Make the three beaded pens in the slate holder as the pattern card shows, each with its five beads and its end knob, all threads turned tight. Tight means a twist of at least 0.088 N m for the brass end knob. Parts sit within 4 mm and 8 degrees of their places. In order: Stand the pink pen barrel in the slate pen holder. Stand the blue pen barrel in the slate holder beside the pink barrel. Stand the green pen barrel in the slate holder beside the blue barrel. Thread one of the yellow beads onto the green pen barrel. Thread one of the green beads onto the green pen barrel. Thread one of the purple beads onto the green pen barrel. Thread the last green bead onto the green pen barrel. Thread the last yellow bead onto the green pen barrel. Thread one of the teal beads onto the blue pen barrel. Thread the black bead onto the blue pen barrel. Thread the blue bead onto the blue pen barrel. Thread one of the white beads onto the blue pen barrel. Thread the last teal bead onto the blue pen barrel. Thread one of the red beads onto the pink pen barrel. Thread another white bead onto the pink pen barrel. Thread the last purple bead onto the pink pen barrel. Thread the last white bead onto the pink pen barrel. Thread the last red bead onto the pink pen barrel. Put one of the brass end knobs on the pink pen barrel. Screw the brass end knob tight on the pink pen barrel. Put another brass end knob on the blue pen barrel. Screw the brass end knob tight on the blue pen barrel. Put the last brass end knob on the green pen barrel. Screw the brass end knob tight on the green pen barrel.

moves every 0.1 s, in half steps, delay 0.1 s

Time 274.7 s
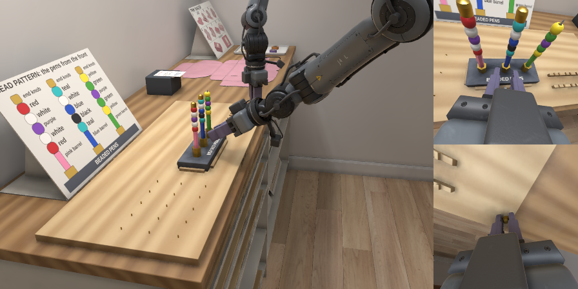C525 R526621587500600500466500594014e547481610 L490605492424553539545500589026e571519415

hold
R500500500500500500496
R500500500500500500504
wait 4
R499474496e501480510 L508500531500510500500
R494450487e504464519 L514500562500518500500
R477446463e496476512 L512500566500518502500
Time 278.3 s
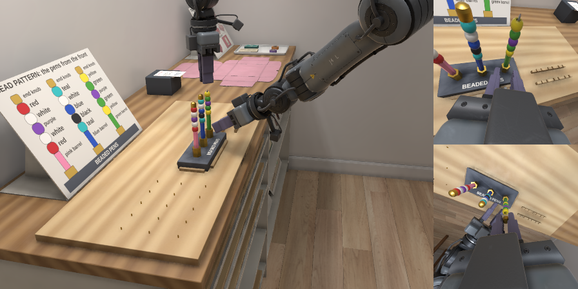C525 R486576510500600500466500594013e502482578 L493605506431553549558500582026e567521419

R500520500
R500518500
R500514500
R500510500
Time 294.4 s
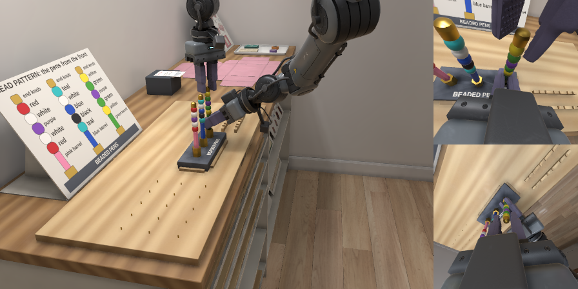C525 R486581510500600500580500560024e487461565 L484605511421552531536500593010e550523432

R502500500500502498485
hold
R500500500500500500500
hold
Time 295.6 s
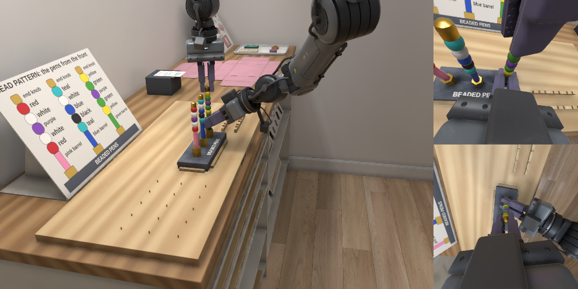C525 R486581510500600500599500488013e492469571 L484605511421552531536500593010e550523432

R498502500500602500500
R500500500500604502500
R500500500500604502500 L502500500498500500500
R500500500500602500500
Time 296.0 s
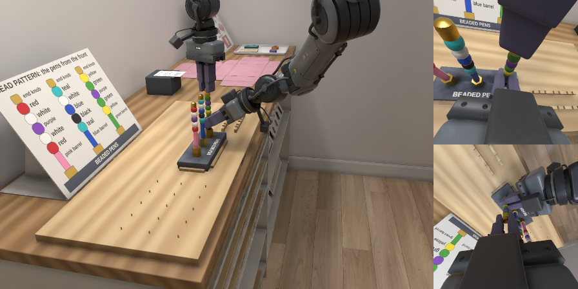C525 R486581510500600500561500421013e497476574 L484605511421552531536500593010e550523432

R498500500500602500500
R500500498500604500500
R500500498500604502500
R500500498500602502500e516522504
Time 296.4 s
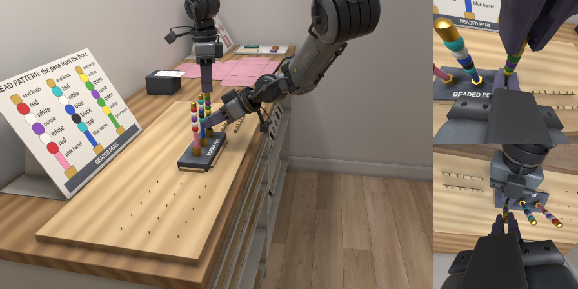C525 R486581510500600500485500401013e502483576 L484605511421553531536500593010e550523432

R500500500500602500500
R498500500500604500500
R500500500500604500500
R500502500500604500500
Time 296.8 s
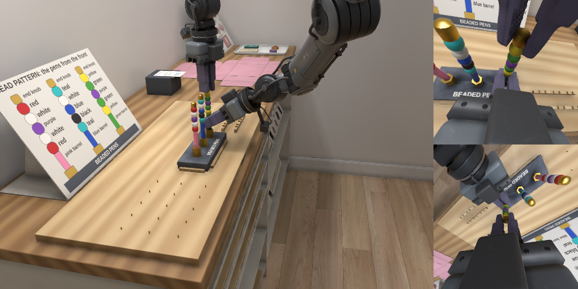C525 R486581510500600500419500441013e506488577 L484605511421553531536500593010e550524432

R500502498500604500500e506506501
R500500498500602502500e500498500
R498500500500602502500e498496502
R500500500500604500500e502502500
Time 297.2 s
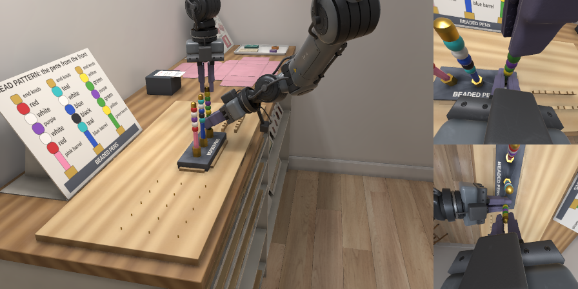C525 R486581510500600500401500517013e507489577 L484605511421553531536500593010e550524432

R500500500500604500500e498498500
R500502498500602500500e500502500
R500500498500602500500e498500500
R500500498500604502500e504504501
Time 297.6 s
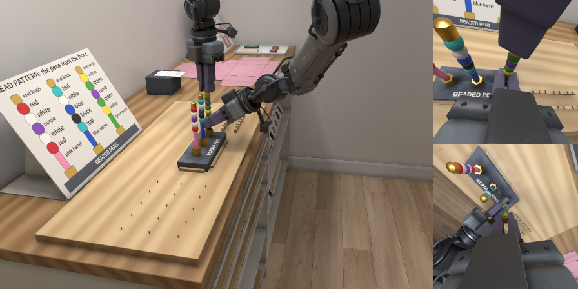C525 R486581510501600500444500583013e507489577 L484605511421553531536500593010e550524432

R500500500500604502500
R500500500500604500500
R500500500500594500500
R500500500500554500500
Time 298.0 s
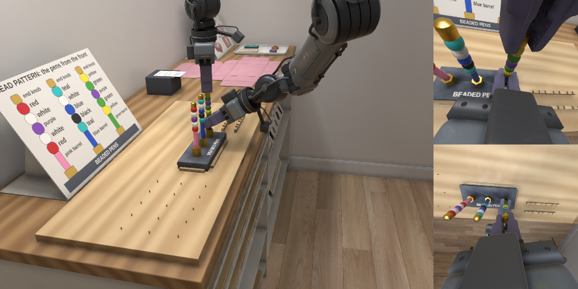C525 R486581510500600501518499598013e511493576 L484605511421553531536500593010e550524432

hold
R500500500498502502500
hold
R500500498500500500500
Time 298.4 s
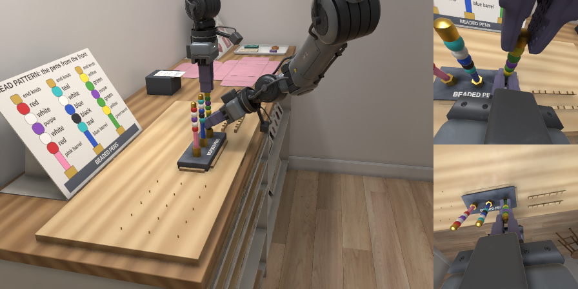C525 R486581511500600500525500597013e512494577 L484605511421553530536500593010e550524432

hold
hold
hold
R500500500500500500511
hold
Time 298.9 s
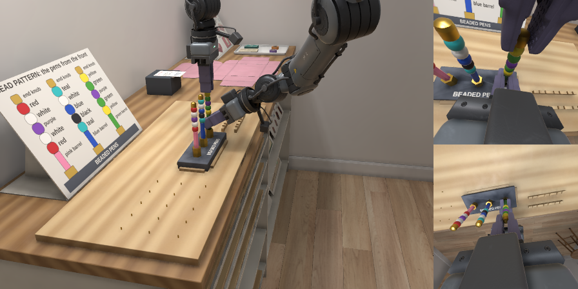C525 R486581510500600500525500597013e511494576 L484605511421553531536500593010e550524432

hold
hold
R502500500500490500500e494492503
R502500500500450500500e488484502
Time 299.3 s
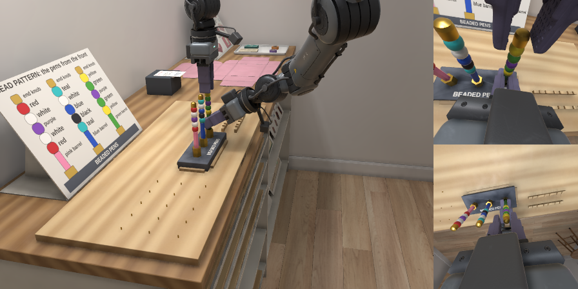C525 R486581510500600500522500598024e511493577 L484605511421553530536500593010e550524432

R500500500500414500500
R500500498500400500500
R500500500500396500500e478476501
R500500500500396500500
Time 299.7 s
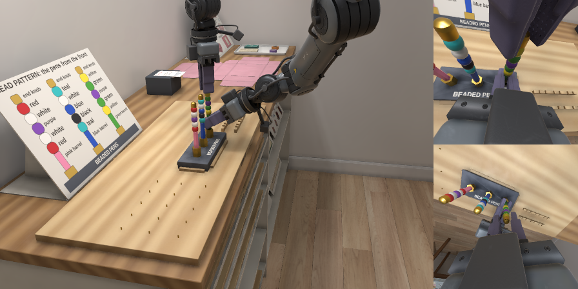C525 R486581510500600500451500587024e507489577 L484605511421553530536500593010e550524432

R500500500500396500500
R502500500500398498500e478472497
R502500500500398500500
R500500500500396500500
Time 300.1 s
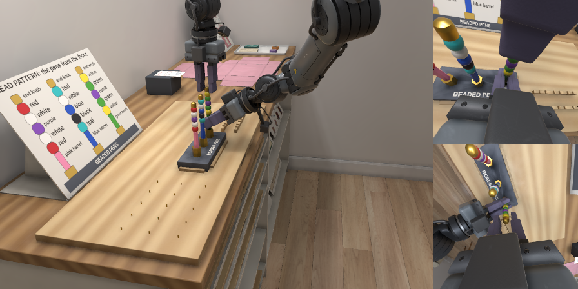C525 R486581510500600500404500526024e502483576 L484605511421553530536500593010e550524432

R500500500500396500500
R500500500500396500500e477468491
R502500500500396500500
R500500500500398500500
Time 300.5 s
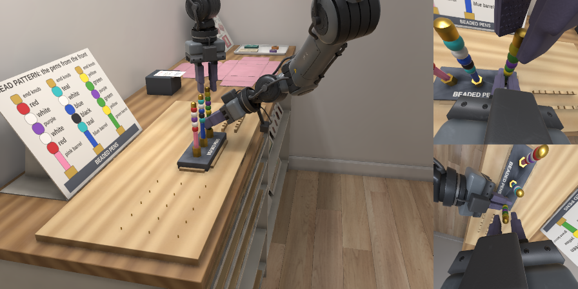C525 R486582510500600500414500448024e497477575 L484605511421553531536500593010e550523432

R500500500500398500500
R500500500500398500500e476466485
R500500500500396500500
R500498500500396500500
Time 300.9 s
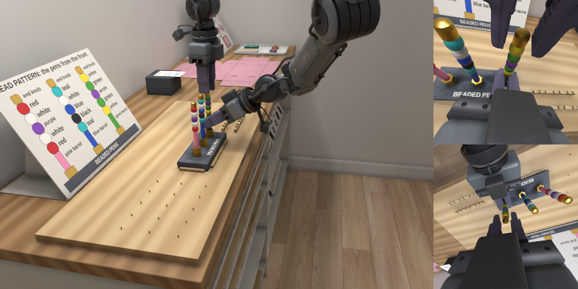C525 R486582510500600500477500403024e492470571 L484605511421553530536500593010e550524432

R502500500500398500500
R500500500500398500500e488480486
R500500500500396500500e491486489
R502500500500396500500e498498498
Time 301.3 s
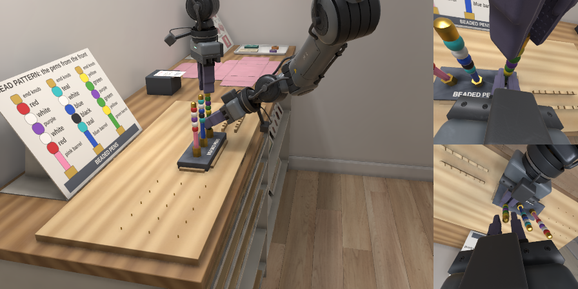C525 R486582510500600500554500416024e489465568 L484605511421553531536500593010e550524432

R502500500500398500500e500500500
R500500500500396500500e498498498
R498500498500396500500e500500498
R500500500500398500500e502504500
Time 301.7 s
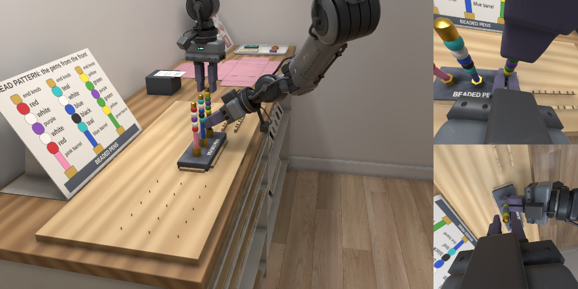C525 R486582510500600500598500480024e489465568 L484605511421553531536500593010e550524432

R502500500500396500500e500500500
R502500500500396500500
R500500500500408500500
R500500502500446500500
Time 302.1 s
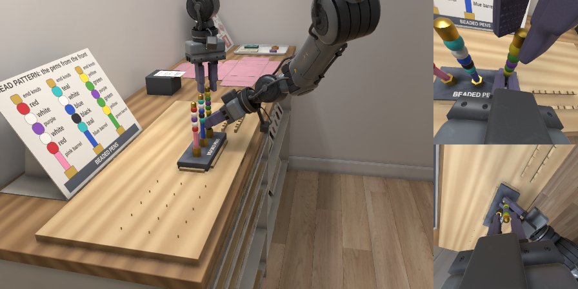C525 R486582510500600500584500554024e487462566 L484605511421553530536500593010e550524432

R500500500500482500500
hold
R500500500500502500485
hold
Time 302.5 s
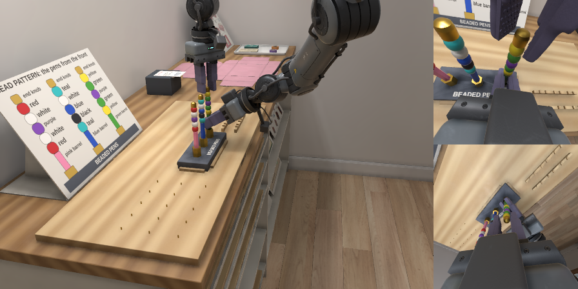C525 R486581510500600500580500560024e487461565 L484605511421553531536500593010e550524432

R502500500
hold
hold
hold
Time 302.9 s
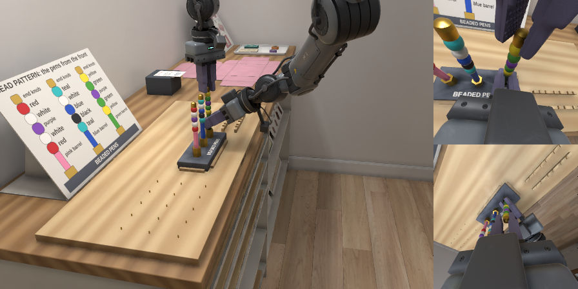C525 R486581510500600500580500560013e487461566 L484605511421553531536500593010e550524432

hold
hold
R500500500500510500495
R500500500500548500504
R500500498500586500500
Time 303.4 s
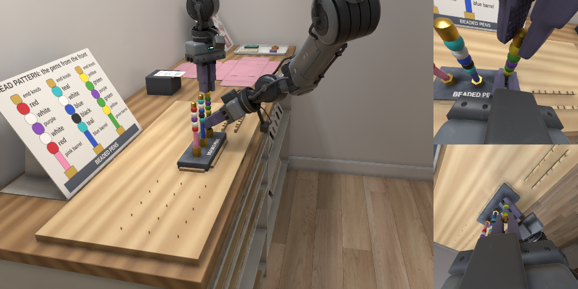C525 R486581510500600500589500546013e488463567 L484605511421553531536500593010e550524432

R500500500500600500500
R500500500500602500500
R500502500500604500500
R500502498500604500500
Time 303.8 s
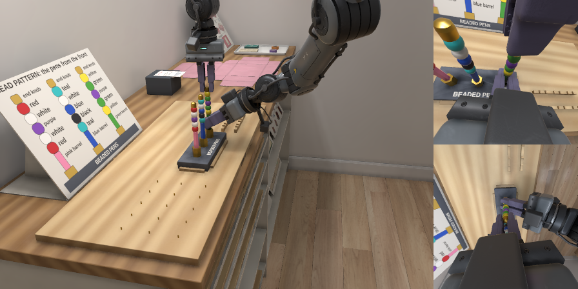C525 R486581510501600500595500469013e493470571 L484605511421553531536500593010e550524432

R500500500500602502500
R500500500500602502500
R500500500500604500500
R500502498500604500500
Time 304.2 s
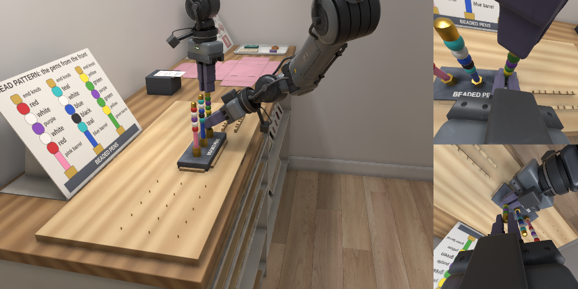C525 R486581510500600500544500410013e498478575 L484605511421553531536500593010e550524432

R500502498500604502500
R500500500500604502500
R500500500498602500500e519522507
R500500498500602500500
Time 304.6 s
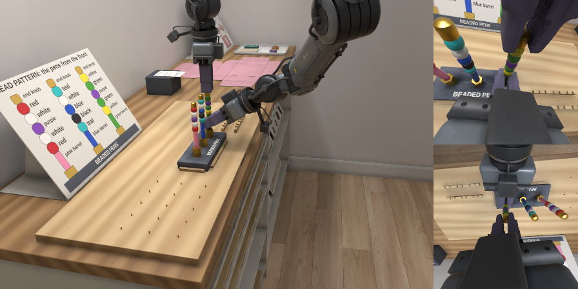C525 R486582511500600500466500406013e503484577 L484605511421553531536500593010e550524432

R500500498500604500500
R500500498500604500500
R500502500500604500500
R500502498500604502500e504504502
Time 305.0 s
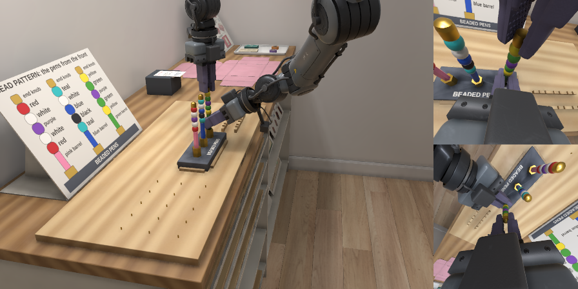C525 R486582510500600500409501459013e507490577 L484605511421553531536500593010e550524432

R500500500500602502500
R498500500500602500500e498498500
R500500498500604500500e498498500
R498500498500604500500e498498500
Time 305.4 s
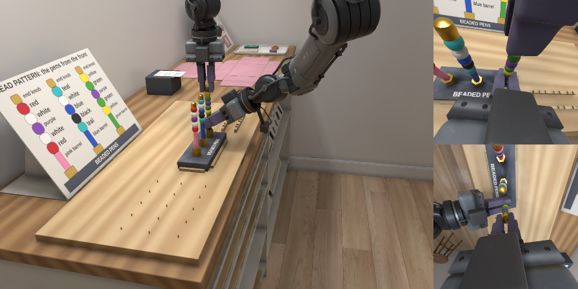C525 R486582511500600501407500537013e507489577 L484605511421553531536500593010e550524432

R500500498500602500500e502502502
R500500500500602502500e500498502
R500500498500604502500e504502502
R498500500500604500500
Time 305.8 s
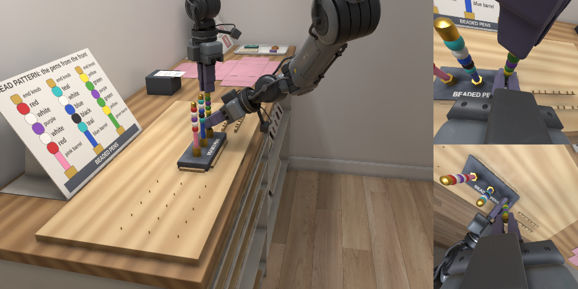C525 R486582510500600501461499592013e507489577 L484605511421553531536500593010e550524432

R500500500498604500500
R500500500500592502500
R500500500500554502500
R498500498500518500500
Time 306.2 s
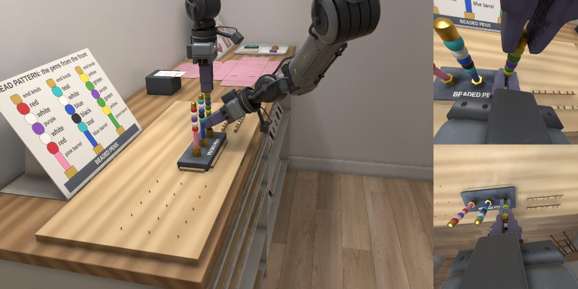C525 R486582510500600500524500597013e511494577 L484605511421553531536500593010e550524432

hold
hold
R500500500498498502511
Re498494504
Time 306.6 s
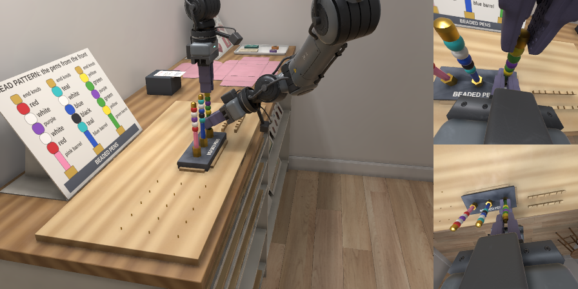C525 R486582510500600500525500597013e511494577 L484605511421553531536500593010e550524432

R500500500500500500500
hold
R502502500500490500500
R502500500500450500500
